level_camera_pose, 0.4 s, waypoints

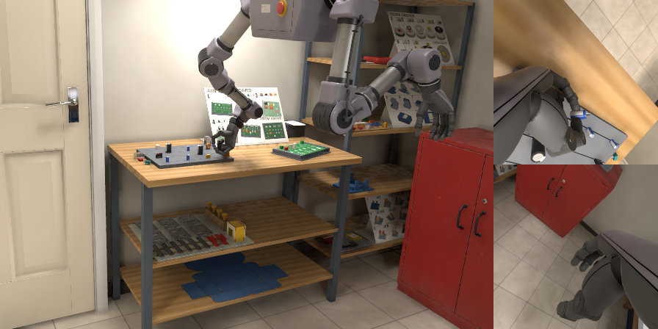R 563 281 1447, -15 98 -15, 85 21 49, 60, tips 15 9 125, 24 84 126, 5 84 125, -14 85 122, -36 84 110. L -116 491 1976, -88 28 -39, -35 -93 11, 1, tips 16 -34 108, 22 -57 109, 5 -44 68, -12 -42 60, -27 -39 55. Base. Camera 564, 2 27 96, 100 -6 0
R641570612485598485585521549060t500500500i500500500m500500500r500500500l500500500 L471623744412528461465407511001t500500500i500500500m500500500r500500500l500500500 B500500500

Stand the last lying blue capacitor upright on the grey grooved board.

Rm500499500r500501500 L462621741418516445510410458000t500498499i500503498m500500499r500500499l500500499
